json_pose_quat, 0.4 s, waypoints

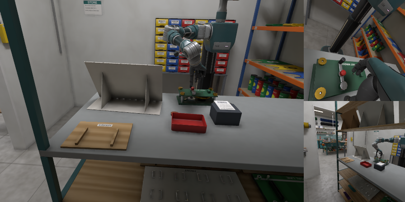R 515 -291 145, 1 2 -100, -77 64 1, 62, tips 15 8 124, 24 85 125, 7 85 125, -10 40 66, -21 39 60. Base. Camera 1533 -608 455, -92 6 -39, 5 100 2
{"arm": {"position": [0.515, -0.291, 0.145], "rotation": [0.009, -0.424, 0.905, 0.009], "gripper": 0.062, "thumb": [0.015, 0.008, 0.124], "index": [0.024, 0.085, 0.125], "middle": [0.007, 0.085, 0.125], "ring": [-0.010, 0.040, 0.066], "little": [-0.021, 0.039, 0.060]}, "base": [0.000, 0.000, 0.000]}

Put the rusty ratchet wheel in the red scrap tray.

{"arm": {"position": [0.555, -0.295, 0.146], "rotation": [0.007, -0.772, 0.636, 0.000], "little": [-0.021, 0.039, 0.059]}}
